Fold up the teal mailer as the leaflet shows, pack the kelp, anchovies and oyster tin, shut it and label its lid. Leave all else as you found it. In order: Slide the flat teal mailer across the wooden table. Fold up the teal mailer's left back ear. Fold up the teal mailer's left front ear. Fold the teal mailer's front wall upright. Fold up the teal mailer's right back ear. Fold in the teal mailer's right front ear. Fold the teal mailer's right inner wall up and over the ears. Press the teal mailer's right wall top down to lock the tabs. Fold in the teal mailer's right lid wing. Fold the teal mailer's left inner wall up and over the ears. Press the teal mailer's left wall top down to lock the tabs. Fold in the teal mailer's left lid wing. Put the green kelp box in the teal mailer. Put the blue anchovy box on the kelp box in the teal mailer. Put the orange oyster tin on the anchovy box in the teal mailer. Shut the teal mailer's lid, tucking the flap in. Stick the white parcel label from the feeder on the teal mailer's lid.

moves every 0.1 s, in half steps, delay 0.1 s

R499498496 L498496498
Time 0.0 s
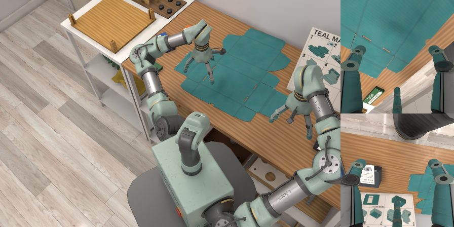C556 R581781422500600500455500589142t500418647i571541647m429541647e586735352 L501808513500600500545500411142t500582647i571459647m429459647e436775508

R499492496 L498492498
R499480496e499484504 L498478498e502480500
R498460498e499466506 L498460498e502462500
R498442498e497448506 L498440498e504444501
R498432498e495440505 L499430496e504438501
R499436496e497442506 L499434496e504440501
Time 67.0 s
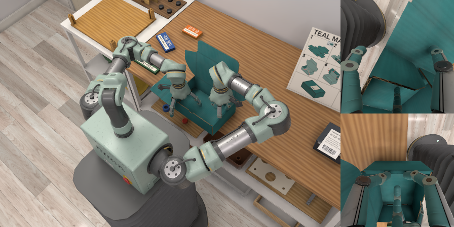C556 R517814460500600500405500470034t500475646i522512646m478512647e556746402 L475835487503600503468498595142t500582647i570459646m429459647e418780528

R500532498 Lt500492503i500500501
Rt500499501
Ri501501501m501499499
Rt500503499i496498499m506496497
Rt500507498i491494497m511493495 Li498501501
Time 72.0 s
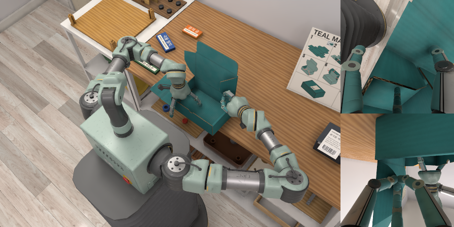C556 R523806471463543582412455483000t500494646i505504646m494503646e564772355 L475835487503600503468498595142t500583646i572458647m429459647e418780528

R488496528502536502500i467480470e496572530 Li499501500
R496496532502540500500m531482472e496584534
R503494535502540500500i468480469e491582545
R511492537502534500500e491568545
R516494534502522500500t500524483i470481471m529484474e493548537
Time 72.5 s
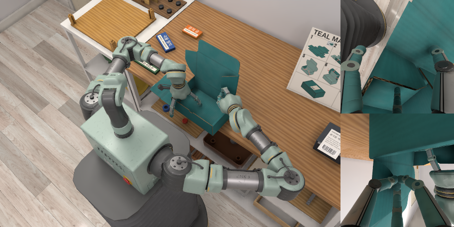C556 R521806476482543588411455504000t500495646i504504647m494503646e564782361 L475835487503600503468498595142t500583646i571459647m429459647e418780528

R519496528t500518488i476486480m522488482e495528526
Rt500512493i483490488m515492490
Rt500505497i492495495m507497496
Rt500501499i496498498m502499499
Ri496497497m503499498 Lm506501502
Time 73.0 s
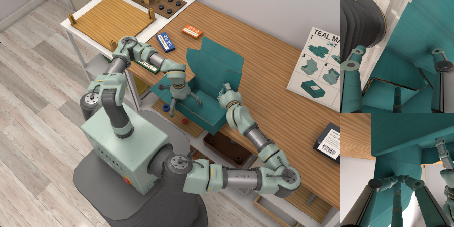C556 R524805480488542590412454510000t500495646i505505647m493504646e563789365 L475835487503600503468498595142t500583647i571459647m428460646e418780528

Rt500504497i492495494m507496495
Rt500514490i479488483m519489485 Lm507501502
R496500491t500511492i482489486m517491487
R480500468498494500500t500491500i502501497m498501498e497512473
R467498439496488499500t500469503i527515502m474515503 Lm507501503
R457496414491482496500t500458502i535520502m469518503
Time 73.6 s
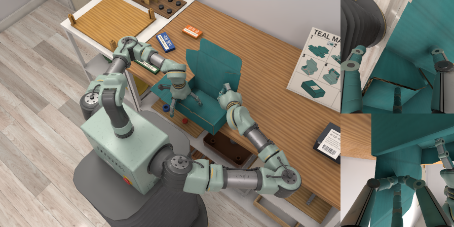C556 R524805479488542590411454509000t500494644i505505645m493504644e563789364 L475835487503600503468498595142t500583647i571459647m428459646e418780528

R455494408485478495500t500463501i532518502m470518502 Lm508501503
R457490418477476492500i517509499m481511499
R459490439469476490500t500496500m489506499 Li501500500
R462490462464476487500t500502500i502500499m497501499
R465490479458476484500t500504500i500499500m501499500e516428556 L493502497m508500503
